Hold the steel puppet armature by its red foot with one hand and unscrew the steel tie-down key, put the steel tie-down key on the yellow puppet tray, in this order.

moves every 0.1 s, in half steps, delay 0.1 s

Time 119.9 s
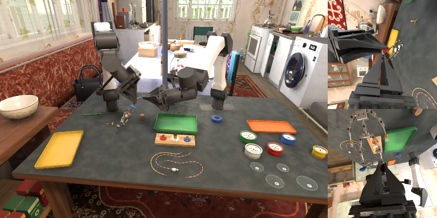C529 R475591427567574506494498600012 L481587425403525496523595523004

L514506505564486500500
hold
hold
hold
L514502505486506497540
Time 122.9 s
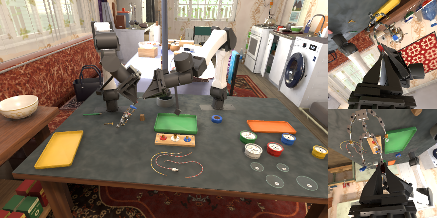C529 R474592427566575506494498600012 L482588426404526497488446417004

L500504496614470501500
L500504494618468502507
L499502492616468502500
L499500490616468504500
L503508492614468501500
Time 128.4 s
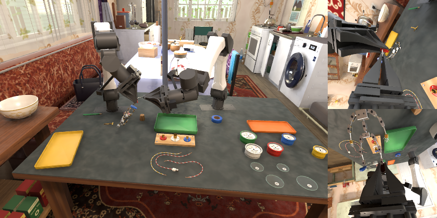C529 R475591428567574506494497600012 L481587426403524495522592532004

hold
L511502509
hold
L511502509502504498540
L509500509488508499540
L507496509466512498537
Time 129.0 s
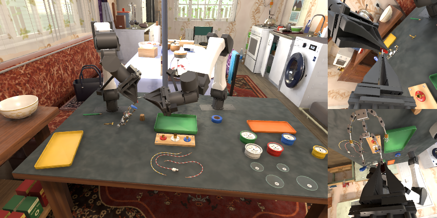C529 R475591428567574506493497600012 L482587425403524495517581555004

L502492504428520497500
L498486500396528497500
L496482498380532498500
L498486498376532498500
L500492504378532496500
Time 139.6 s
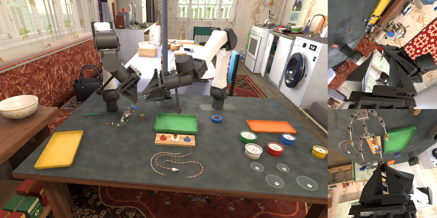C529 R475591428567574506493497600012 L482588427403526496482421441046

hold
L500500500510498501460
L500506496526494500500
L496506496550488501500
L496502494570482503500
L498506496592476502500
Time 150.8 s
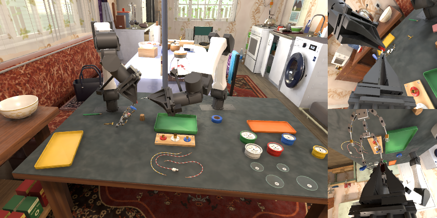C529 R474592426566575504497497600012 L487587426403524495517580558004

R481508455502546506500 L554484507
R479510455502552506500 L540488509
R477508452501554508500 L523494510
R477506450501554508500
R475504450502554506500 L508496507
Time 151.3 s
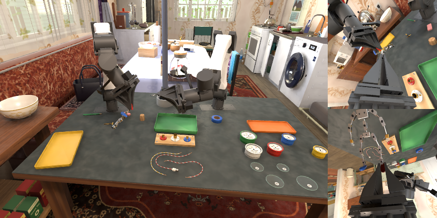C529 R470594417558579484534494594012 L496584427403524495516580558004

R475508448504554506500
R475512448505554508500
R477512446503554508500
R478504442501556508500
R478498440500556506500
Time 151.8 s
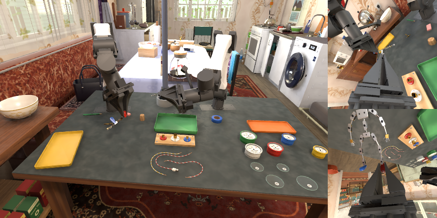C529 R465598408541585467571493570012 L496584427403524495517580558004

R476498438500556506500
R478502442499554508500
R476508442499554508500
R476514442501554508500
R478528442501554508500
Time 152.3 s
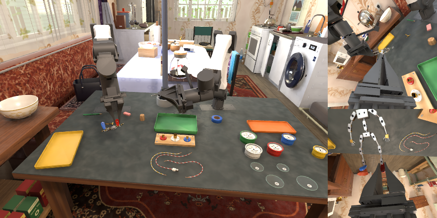C529 R460600397518589457594497533012 L496584427403524495517580558004

R478544442501554508500
R479566451502544506500
R485584451500532504500
R489594457498522504500
R490602467500518504500
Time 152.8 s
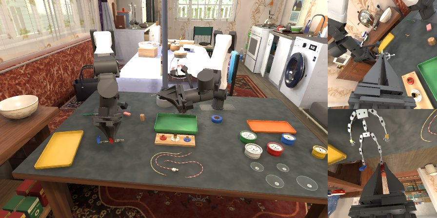C529 R456613386497590457600501496012 L496584427403524495517580558004

R489598481504514502500
R491588489
R490568493504506502500
R492550495
R492536495
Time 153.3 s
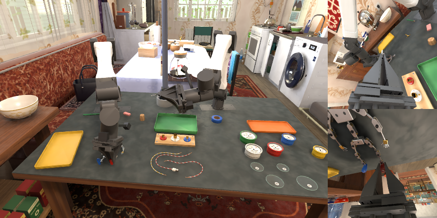C529 R455631381493590458599502489012 L496584427403524495517580558004

R490528495
hold
hold
R490514497500504504522
R490506497 L506498504498500500500
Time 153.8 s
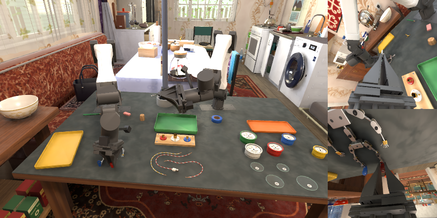C529 R456634380493590458599502489012 L496584427403524495517580558004

R492494499 L506500504494502500500
R494478502 L506502504492502499500
R494442506 L504504504488504499500
R499406510496498500500 L502508502486504499500
R509382523492482495500 L502512502484504499500
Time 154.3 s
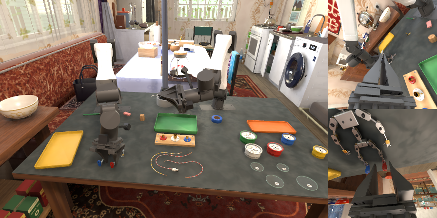C529 R455631382492591460599504488034 L496585427403524495518583553004

R522384537490464493500 L500516500482504499500
R531404548491450491500 L498520498480504499500
R536430556493444491500 L496524496480504499500
R536450564495440492500 L496526496478506499500
R536458566497440492500 L496524496478506499500
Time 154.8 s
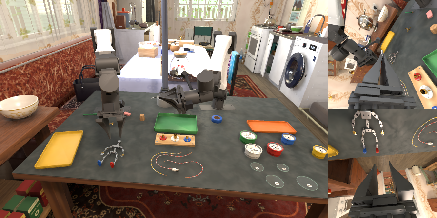C529 R460608391511588454598499522034 L496588428403524496520590538004

R534458566497440492500 L494522496478504499500
R534456566497440492500 L492518495478504499500
R536454568497440490500 L492516497478504499500
R534454566497442490500 L492516497482504499500
R534456568497440492500 L492514495484504499500
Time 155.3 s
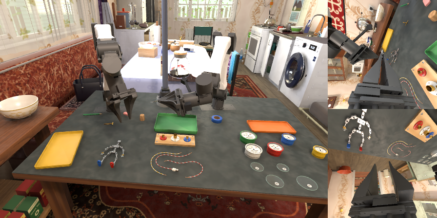C529 R468598404538585463576494565034 L495592428403524496523595522004

R534456566495440492500 L492512495488504499500
R536450564493440490500 L492508495490502499500
R534444560493440488500 L492502495492502501500
R538446557491440487500 L494500496
R543452555491442489500
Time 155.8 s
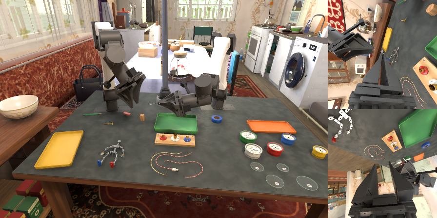C529 R476590419557581484536493593034 L495594427403525496524596515004

R549464549493444490500
R552478539493450490500
R549494523497462492500
R537504512500474496500
R522506505502486498500
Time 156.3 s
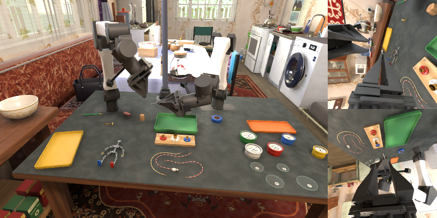C529 R486584428565576503498498600034 L495594427403525496524596515004

R512502505
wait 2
R508502505
R510506505500496500500
R512516505500496502500
R514526503500496504500
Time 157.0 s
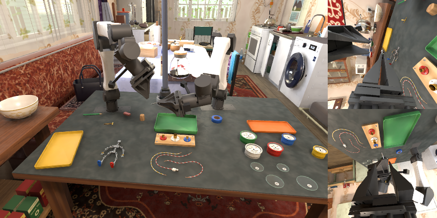C529 R488585428565576505494498600034 L495594427403525496524596515004

R516536503498498506500
R518540501498498506500
R516540501498498506500
R514534501498500506500
R512530501498500506500
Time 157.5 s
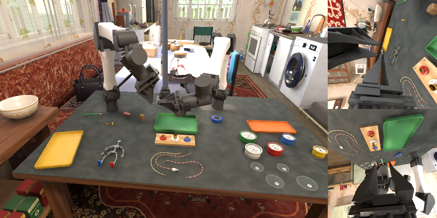C529 R491591429563578506492499600034 L495594427403525496524596515004

R510526501
R506518498498500504500
R504516498
L494500498496500500500
hold
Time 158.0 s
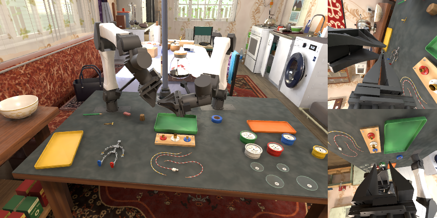C529 R493595429561579505491501600034 L495594427403525496524596515004

hold
L496500498
R502508498500502502466
hold
hold
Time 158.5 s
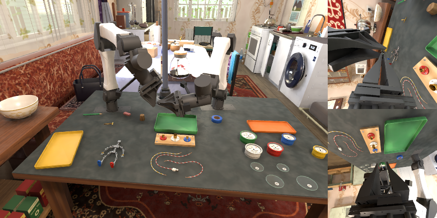C529 R493595429561579505491501600011 L495594427403525495524596515004

hold
hold
hold
L496500496498500500526
hold
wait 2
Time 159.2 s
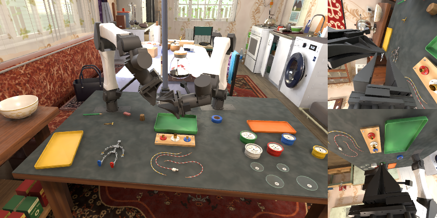C529 R493595429561579505491501600001 L495594427403525496524596515030

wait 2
R488512499 L506496496
R474516498 L520492497
R448518495502508502500 L546484501
R421514489502518502500 L572474503
R403510484504532502500 L588468506
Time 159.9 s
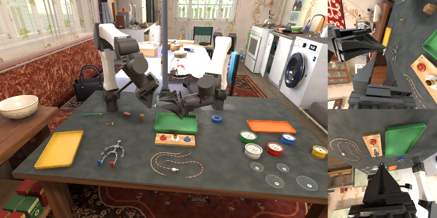C529 R487599428559581504495499600001 L500593427403525496525596515030

R401510482506544504500 L583472511498502502500
R403512480510552507500 L565480512500502502500
R405512478510554507500 L543486511
R403512476509556509500 L524488506
R404512474507558509500
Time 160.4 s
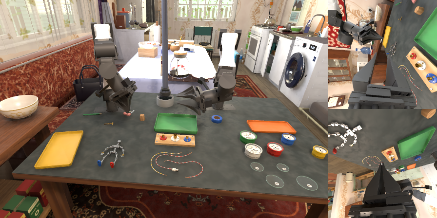C529 R464602422554583488533493594001 L515590428403525496524596514030

R404512474507558509500
R404512474507558509500 L504486502
R404512474507558509500
R405516474509558509500
R404520472511558509500
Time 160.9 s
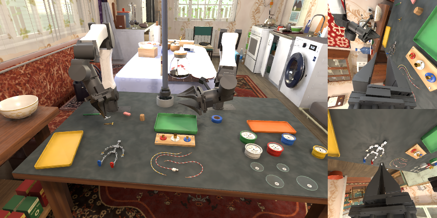C529 R442605416538588472573490568001 L516590428403525496524596515030

R402520468509558509500
R400514465507558509500
R400510465505560508500
R400510465507560510500
R402512468507558510500
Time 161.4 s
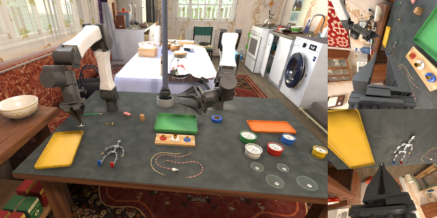C529 R419609410518593467596491526001 L516590428403525496524596515030

R406520470507558509500
R414528472507556509500
R433544478507554509500
R453556483507550509500
R473554490506538506500
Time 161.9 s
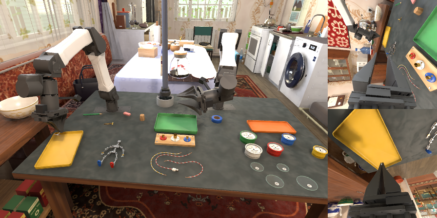C529 R401616405498596471598497481001 L516590428403525496524596515030

R486546499504526504500
R492532503
R494520504504508502500
hold
hold
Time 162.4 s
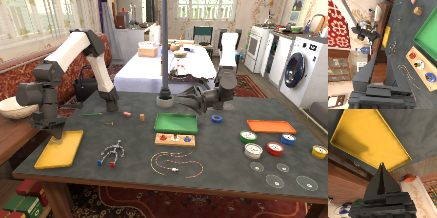C529 R399622404491596473594499467001 L516590428403525496524596515030

R494516502
R494524502
R494536504
R492546503
R490550503504504502500
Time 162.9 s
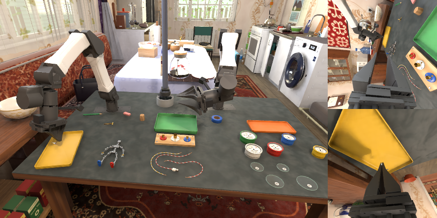C529 R399625404491596473594499467001 L516590428403525496524596515030

R490548503
R492540505
R492534505
R492528503
R492522503504504502500
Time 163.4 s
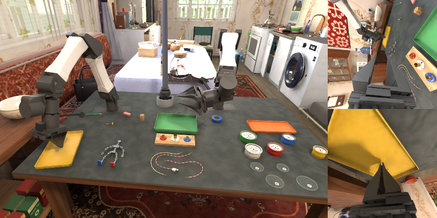C529 R398633404491596474594500466001 L516590428403525496524596515030

hold
hold
hold
R494512504502502500511
hold
hold
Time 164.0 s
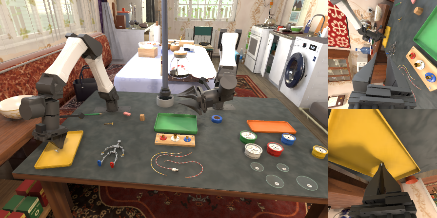C529 R398633404491596474594500466012 L516590428403525496524596515030

hold
hold
hold
R494496502502502502500
R494476502500502502500
R494454502
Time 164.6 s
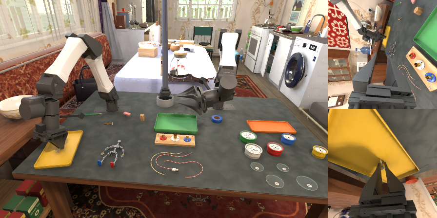C529 R398633404490596474594500466012 L516590428403525496524596515030

R494430502
R495404508
R501388520
R506388532
R508402537
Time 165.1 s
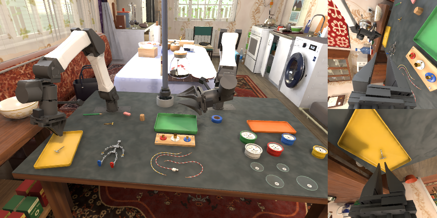C529 R399616407491596475594500466012 L516590428403525496524596515030

R506426532
R503448522
R499468514
hold
hold
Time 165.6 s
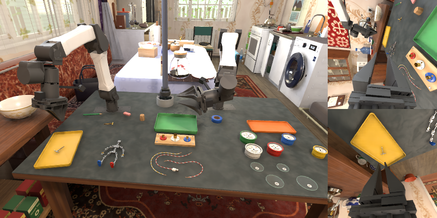C529 R401605413491596475594500465012 L516590428403525496524596515030

hold
hold
hold
hold
hold
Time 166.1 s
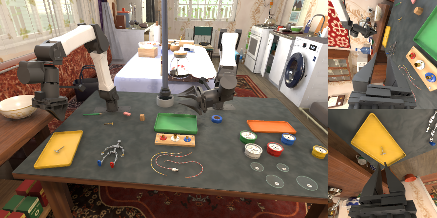C529 R401605413491596475594500465012 L516589428403525496524596515030

hold
hold
hold
hold
hold
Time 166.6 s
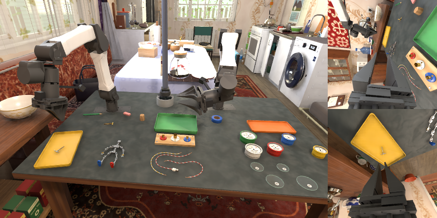C529 R401605413491596475594500465012 L516589428403525496524596515030

done
